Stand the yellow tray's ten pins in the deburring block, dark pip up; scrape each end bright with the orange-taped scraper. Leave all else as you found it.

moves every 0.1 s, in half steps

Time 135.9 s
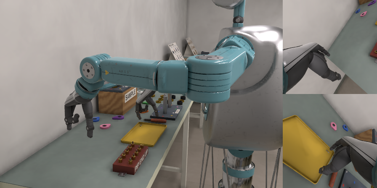C515 R510620585528596493409529531051t515502625i515592625m506543574e578594611 L457585449500600500580500440052t515499625i515408625m506456574e538536399

R502520512493518501500
R501514504497508500500
hold
hold
hold
R500508497501502502500
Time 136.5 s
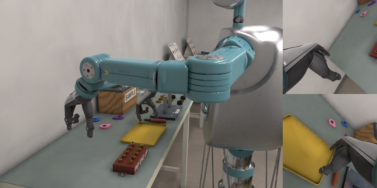C515 R510622586528596489411530535051t515502625i515592625m506543574e580596610 L457585449500600500580500440052t515499625i515408625m506456574e538536399

R500516497501506502500
R500520497
R502518499
R500514500
R500512500
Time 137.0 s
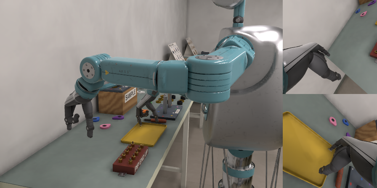C515 R510627586527596489412529537051t515502625i515592625m506543574e582597609 L457585449500600500580500440052t515499625i515408625m506456574e538536399

R500508500
R500506500
hold
R500502500500500500500
hold
